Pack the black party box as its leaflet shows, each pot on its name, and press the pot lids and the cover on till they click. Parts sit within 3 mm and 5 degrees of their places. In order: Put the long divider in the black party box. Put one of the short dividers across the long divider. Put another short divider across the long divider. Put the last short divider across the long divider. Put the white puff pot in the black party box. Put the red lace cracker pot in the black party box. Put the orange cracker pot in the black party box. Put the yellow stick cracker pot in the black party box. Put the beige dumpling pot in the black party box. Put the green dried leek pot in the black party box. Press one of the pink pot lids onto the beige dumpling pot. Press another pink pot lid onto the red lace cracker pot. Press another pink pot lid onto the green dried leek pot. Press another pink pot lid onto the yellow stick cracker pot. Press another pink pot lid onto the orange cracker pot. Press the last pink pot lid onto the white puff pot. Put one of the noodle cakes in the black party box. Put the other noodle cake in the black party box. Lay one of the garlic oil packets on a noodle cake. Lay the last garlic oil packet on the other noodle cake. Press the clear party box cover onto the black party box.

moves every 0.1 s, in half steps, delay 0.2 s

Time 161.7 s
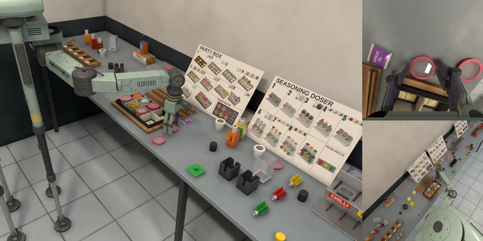C533 R502694541500600500452500412069e413635524

hold
hold
hold
hold
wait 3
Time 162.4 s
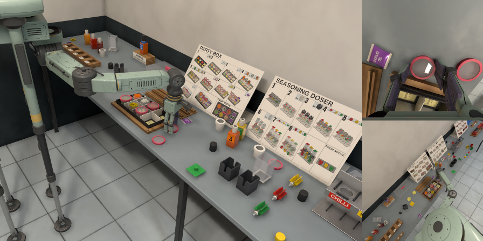C533 R502694541500600500452500412058e413635524

hold
hold
hold
R500478500
R498452500
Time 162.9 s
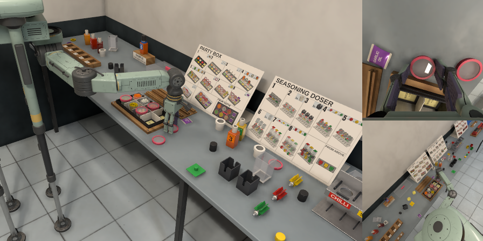C533 R502694541500600500452500412057e413635524

R496424502
R491414507
R466424525500496502500
R436448544500492502500
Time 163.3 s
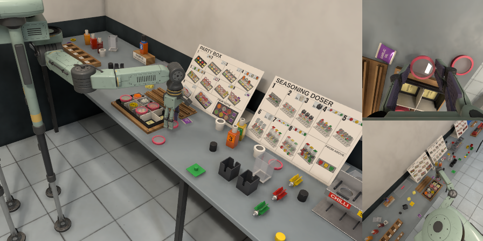C533 R502686541501600500452500412057e413631524

R415474557500490502500
R410490560502488502500
R408498564502488502500
R408498564502488502500
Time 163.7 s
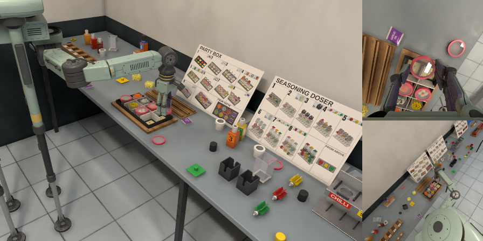C533 R491674549501600499456500410057e406625520

R408500562502488502500
R408504562502488502500
R412514560502488502500
R423520553502490502500e477514488
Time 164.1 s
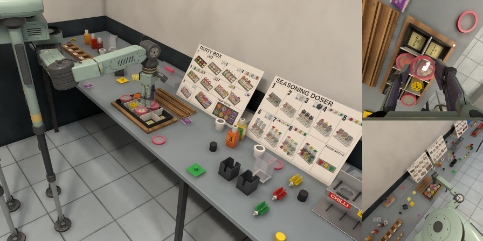C533 R472673562501600499464500407057e396624514

R444524539502492502500e485520491
R466526525
R485522513
R493516505
